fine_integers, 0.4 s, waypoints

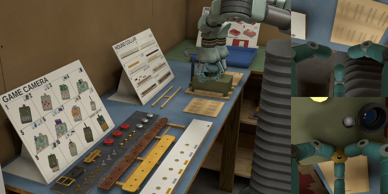R 422 -78 87, 0 -1 -100, 68 -73 1, 19, tips 0 -17 131, 15 8 132, -15 9 131. L 420 226 152, -1 -1 -100, 64 -77 0, 29, tips 0 23 133, 20 -11 133, -19 -11 133. Base. Camera 173 1632 663, 32 -87 -38, -94 -34 0
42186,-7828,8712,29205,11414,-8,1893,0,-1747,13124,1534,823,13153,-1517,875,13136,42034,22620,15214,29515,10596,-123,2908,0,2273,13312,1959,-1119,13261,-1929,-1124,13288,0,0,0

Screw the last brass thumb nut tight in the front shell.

42141,-7819,8638,31354,-766,-61,455,0,-1125,12792,462,291,12466,-598,281,12452,42034,22543,15239,29528,10600,-109,2929,0,2345,13318,1900,-1194,13250,-1936,-1123,13299,-21,-23,2
